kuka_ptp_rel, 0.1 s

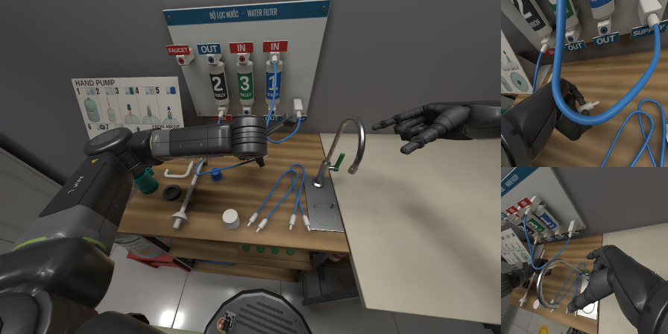R joints -39 121 52 102 -33 41 -145, 525 -157 245, -28 81 -52, 95 15 -28, 72, tips 15 -12 123, 15 106 124, 6 44 74, -10 40 66, -21 39 60. L joints 90 38 -78 119 47 -105 119, 531 136 84, 15 -20 -97, -74 -67 3, 2, tips 18 -34 106, 18 -57 108, 7 -45 63, -10 -43 56, -22 -42 51. Torso joints 182. Base. Head 18 39. Camera 176 25 481, 61 24 -75, 30 -95 -6

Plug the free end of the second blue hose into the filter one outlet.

R: GRIP(71.6)
L: PTP_REL {A1 -0.54, A2 1.02, A3 3.08, A4 -1.10, A5 3.45, A6 0.30, A7 2.30}
L: GRIP(0.0)
L: SET_index({index_x 0.0, index_y 0.0, index_z -1.0})
